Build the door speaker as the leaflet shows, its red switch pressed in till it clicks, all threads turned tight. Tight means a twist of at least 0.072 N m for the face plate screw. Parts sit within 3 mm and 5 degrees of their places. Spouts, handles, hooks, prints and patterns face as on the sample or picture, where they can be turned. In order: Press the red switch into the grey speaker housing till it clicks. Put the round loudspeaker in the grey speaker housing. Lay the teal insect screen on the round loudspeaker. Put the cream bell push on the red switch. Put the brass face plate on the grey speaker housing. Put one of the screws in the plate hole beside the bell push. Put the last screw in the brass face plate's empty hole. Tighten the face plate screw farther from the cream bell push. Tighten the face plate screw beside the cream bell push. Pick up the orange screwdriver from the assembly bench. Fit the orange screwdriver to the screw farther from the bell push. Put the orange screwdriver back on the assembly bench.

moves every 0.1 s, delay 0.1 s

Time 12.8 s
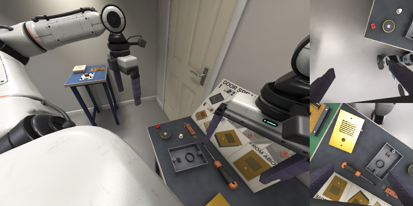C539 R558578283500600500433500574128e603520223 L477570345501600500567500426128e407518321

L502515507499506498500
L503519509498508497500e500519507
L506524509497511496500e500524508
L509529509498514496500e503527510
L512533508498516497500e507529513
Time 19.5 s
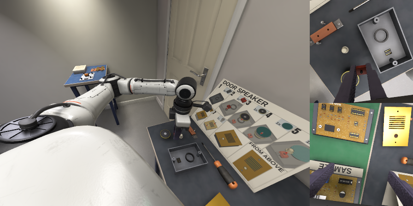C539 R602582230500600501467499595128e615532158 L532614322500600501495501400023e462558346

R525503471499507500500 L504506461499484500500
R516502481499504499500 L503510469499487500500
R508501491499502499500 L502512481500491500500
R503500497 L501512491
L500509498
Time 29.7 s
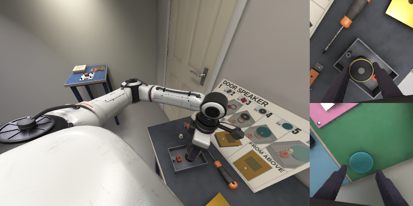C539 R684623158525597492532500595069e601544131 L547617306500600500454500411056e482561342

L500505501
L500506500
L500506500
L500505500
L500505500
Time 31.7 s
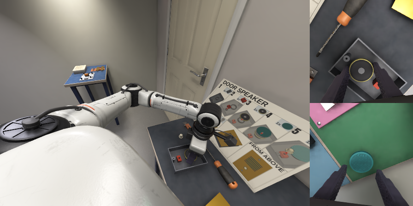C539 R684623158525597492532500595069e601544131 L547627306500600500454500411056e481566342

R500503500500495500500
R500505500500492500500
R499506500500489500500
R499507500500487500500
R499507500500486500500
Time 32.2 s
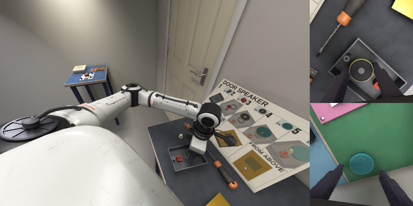C539 R684626158526597496518500598086e600544130 L547627306500600500454500411056e481566342

R500508500500490500500
R500510500500495500500
R500510500
R500509500
R500505500
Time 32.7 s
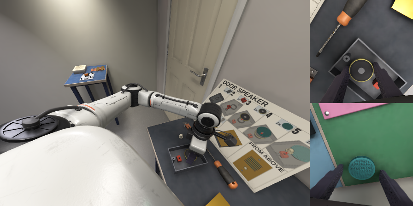C539 R684630158526597499505500600086e600544130 L547627306500600500454500411056e481566342

R500502500
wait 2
R500500500500500500474 L500500500500500500510
R500499500 L500500500500500500508
R500494500
R499487501
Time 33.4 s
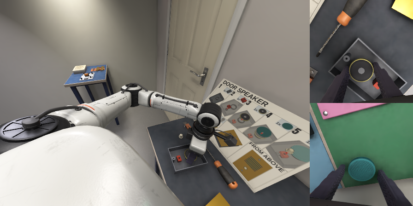C539 R684631157526597499506500600067e600545130 L547627306500600500454500411056e481566342

R494478504500499500500 L500499500
R487469507500498500500 L500498500
R479462512500496500497 L500494500
R474458515500493500500 L500489501
R471457517500491501500 L499479507
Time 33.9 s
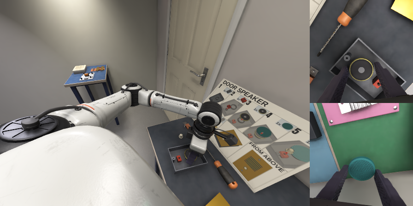C539 R677615162526596500501500600063e595543125 L547625306500600500454500411064e481565342

R469458518500491501500e488503490 L498471517
R466460522500491501500e491505492 L498473531e489482507
R465463524500491501500 L497479543
R464469529500491501500 L496484549
R461476532500491501500 L495489550
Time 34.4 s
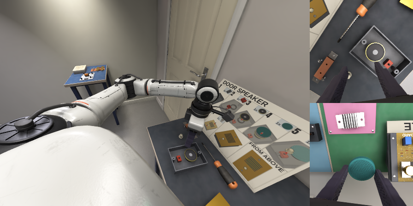C539 R659594173526596504484500599063e589544119 L546613322500600500454500411064e477558345

R461482537500491501500 L496490551
R461489540500491501500 L496490551
R462496542500491501500 L496490551
R462501543501491501500 L496490550
R462504544501491501500 L497491546
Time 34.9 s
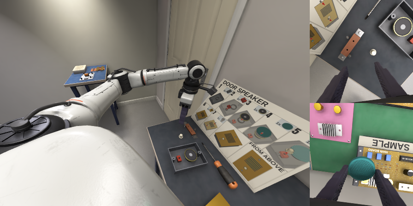C539 R639587194526596508468501595063e592543122 L544607349500600499454499411064e470553347

R462505544500491501500 L497492541
R463505543500492501500 L498495529
R464504543501492501500 L499497517
R463504543501491501500e524491535 L500498508
R463505543500491501500e525488539
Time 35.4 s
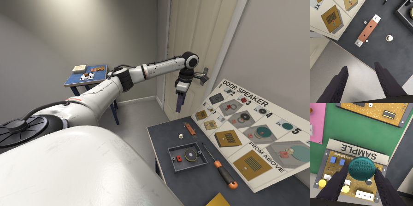C539 R618589217524596512454500589063e603540134 L543604366500600499454500411064e472550347

R463504543500491501500e523487545
R463505543500491501500 Le498499500
R464504542501491500500
R464504542501491500500
R463505542501491501500
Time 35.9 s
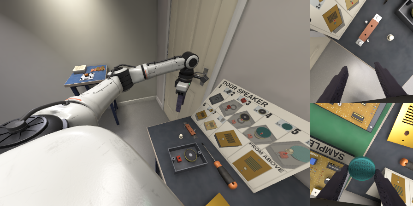C539 R599592241521596515440501580063e616533160 L543604366500600500454500411064e472550347

R463505543501491501500
R464506543500491500500
R464507543500491500500
R465510543501491501500e490500554
R466513543501491501500
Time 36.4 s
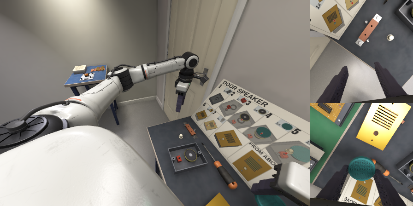C539 R581595262519597518428501570063e617532194 L543604366500600500454500411064e472550347

R467515543501491500500
R468517542501491500500
R470520542501491500500
R471522542501491500500e477510539
R471524542501491500500
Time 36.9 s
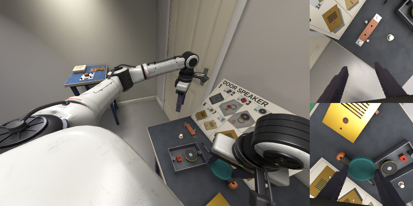C539 R561604288515597521417501556063e608535221 L543604366500600500454500411064e472550347

R472525541501492500500
R477525535501495501500
R482523528501497501500
R490519517501499500500
R496515508
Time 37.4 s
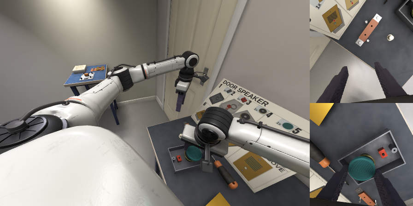C539 R548617306512597522412500547063e594542238 L543603366500600500454500411064e472550347

R500508502
hold
hold
hold
hold
R500502501
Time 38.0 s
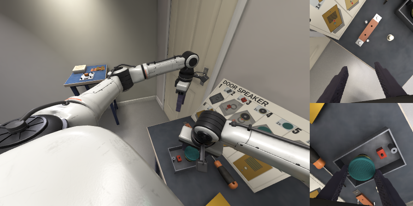C539 R548620307512597523412500547063e593545240 L543603366500600500454500411064e472550347

R499504501
R499505501500499500500
R500505500
R500504500
R500504500
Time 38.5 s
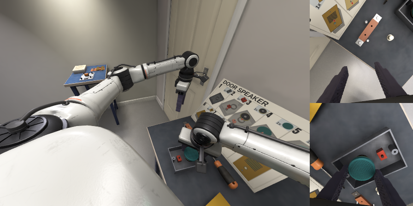C539 R548622308512597523411500546063e592546240 L543603366500600500454500411064e472550347

R500504500
R500504500
R500504500
R500504500
R500503500
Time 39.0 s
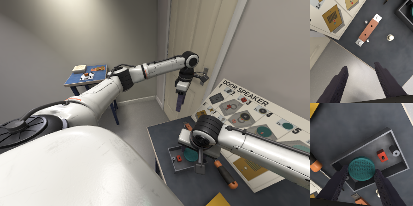C539 R548624308512597523411500546063e592547240 L543603366500600500454500411064e472550347

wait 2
R500501500500500500508 L500501500500500500473
hold
R500500500
Re499497501 L500500499
L500502494
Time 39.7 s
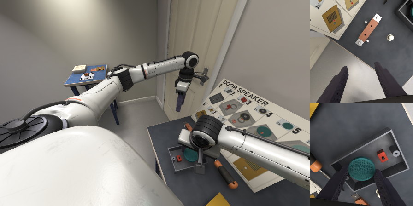C539 R548624308512597523411500546069e592548240 L543603366500600500454500411064e472550347

R500499500 L500506487
R500495500 L500511474
R501489498 L501515463
R508481490 L500519455
R517475481 L500521453e496510499
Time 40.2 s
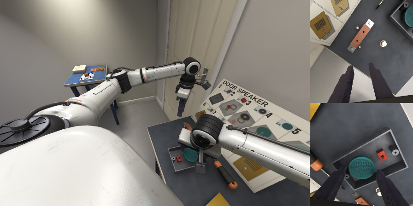C539 R548623307512597523411500546071e593546239 L543608355500600500454500411037e469553347

R526479471 L500522457e498508499
R531486463 L500521466e501510498
R534491460 L500518479
R534493460e527492457 L500514491
R534494460e524492454 L500508498
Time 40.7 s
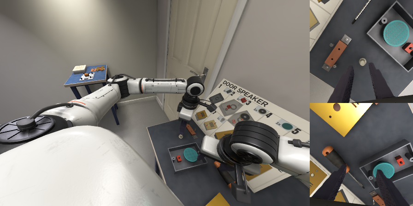C539 R562613291512596524411500546071e607540223 L543620335500600500454500411037e469559346

R535494460e522493449
R535494459
R534494459
R534494460
R535494460
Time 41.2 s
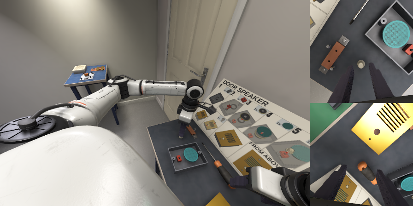C539 R580609269512596524411499546071e618537194 L543621335500600500454500411037e469559346

R535494460
R534494460e494498441
R534494460
R534493460
R532494463
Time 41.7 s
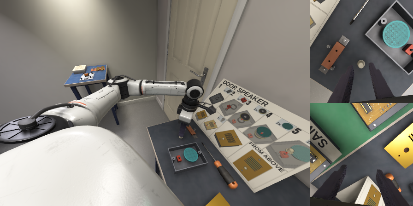C539 R599606247512596524411500546071e616538160 L543621335500600500454500411037e469559346

R528495468
R520497477
R513498486
R506499493
hold
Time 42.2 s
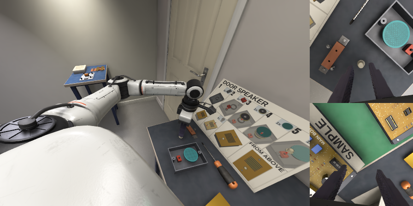C539 R611603232512596524411500546071e608540141 L543621335500600500454500411037e469559346

hold
hold
L500505500
L500511500
L500514501
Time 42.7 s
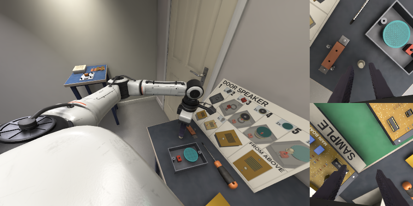C539 R612603231512597523411500546071e608540140 L543621335500600500454500411037e469560346

L500515501
L500513500
L500510499
hold
hold
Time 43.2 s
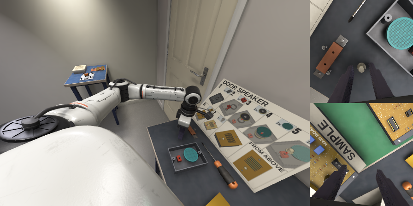C539 R612603231512597523411500546071e608540140 L543629335500600500454500411037e468563345

L500500500
hold
L500500500500499500472
hold
L500500500500500500500
hold
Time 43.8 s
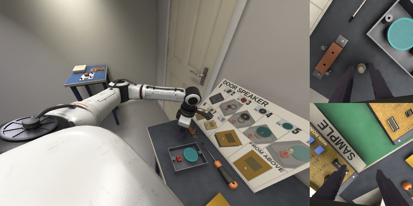C539 R612603231512597523411500546071e608540140 L543629335500600500455500411024e468563345

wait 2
L500499500
L500494500
L500488499
L498480494500499500500
L495474486500497500500
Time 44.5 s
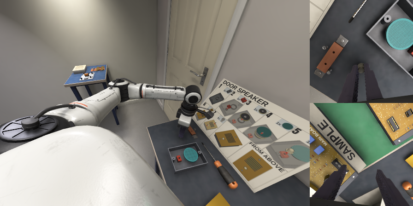C539 R612603231512597523411500546071e608540140 L543627335500600500455500411014e468562345

L492473473500495500500
L489475460500494501500e502492502
L487483453500494501500e505495501
L486492451499494501500
L487503457499494500500
